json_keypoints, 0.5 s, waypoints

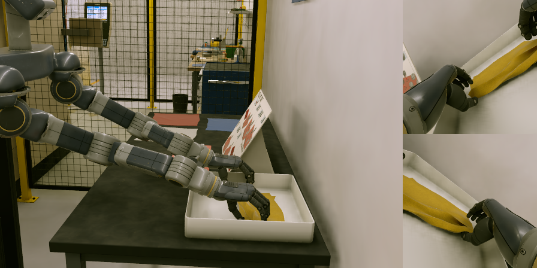R 718 -162 34, 47 0 -88, 88 1 47, 39, tips 15 19 125, 21 73 126, 4 73 126, -13 72 122, -27 74 109. L 693 43 33, 47 1 -88, -88 -1 -47, 35, tips 15 -21 124, 21 -71 125, 4 -71 125, -12 -69 121, -28 -71 110. Base. Camera 624 -1196 554, -5 96 -27, 100 6 2
{"right": {"points": [662.2, -162.7, 140.2, 692.2, -162.6, 20.3, 744.3, -162.1, 47.8], "thumb": [14.9, 19.1, 124.7], "index": [21.0, 73.0, 125.7], "middle": [3.9, 73.1, 125.7], "ring": [-12.7, 72.1, 121.8], "little": [-27.3, 74.0, 109.1]}, "left": {"points": [636.4, 41.8, 139.1, 669.1, 42.4, 20.4, 717.5, 42.9, 46.4], "thumb": [14.8, -21.2, 124.4], "index": [20.8, -71.3, 125.0], "middle": [4.1, -71.0, 125.3], "ring": [-12.4, -68.8, 121.3], "little": [-27.9, -71.1, 109.6]}, "base": [0.0, 0.0, 0.000]}

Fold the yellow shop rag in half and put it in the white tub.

{"right": {"points": [655.0, -162.4, 143.7, 686.2, -162.3, 24.5, 735.8, -161.7, 50.6], "thumb": [15.1, 21.2, 124.3], "index": [21.0, 72.0, 125.7], "middle": [4.0, 73.3, 125.4], "ring": [-12.8, 72.6, 121.8], "little": [-27.0, 75.4, 109.0]}, "left": {"points": [630.9, 41.1, 142.6, 664.8, 41.7, 24.6, 710.7, 42.2, 49.3], "thumb": [14.8, -22.7, 124.4], "index": [20.9, -71.4, 125.3], "middle": [4.1, -70.5, 125.0], "ring": [-13.0, -70.9, 121.1], "little": [-27.3, -72.8, 109.6]}}
